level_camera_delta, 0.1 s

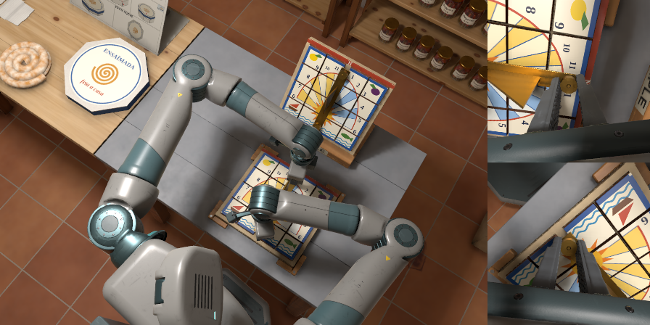R 59 1357 344, 0 100 0, -12 0 99, 23. L 168 1357 506, 0 100 0, 29 0 96, 25. Base. Camera 1407, 1 93 38, 100 -1 0

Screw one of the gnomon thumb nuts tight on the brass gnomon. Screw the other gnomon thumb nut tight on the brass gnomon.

R500501500500504500491 L500501500500504500490 B500500500
